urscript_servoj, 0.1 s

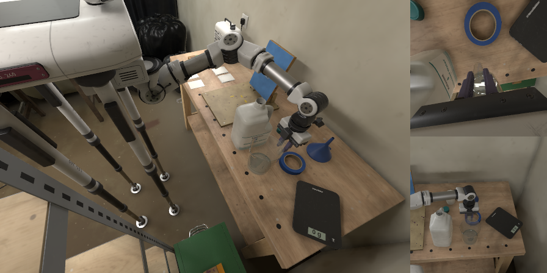R joints 2 111 102 80 62 82 -78, 666 -393 1032, -8 -2 -100, 1 -100 1, 22. Torso joints 687. Camera 222 -635 1624, 23 55 -80, 92 -38 0
servoj([0.0344, 1.9363, 1.7879, 1.3936, 1.0843, 1.4381, -1.3602])
rq_move(204)
set_torso([0.687])

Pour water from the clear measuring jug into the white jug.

servoj([0.0352, 1.9353, 1.7860, 1.3898, 1.0778, 1.4426, -1.3567])
rq_move(255)
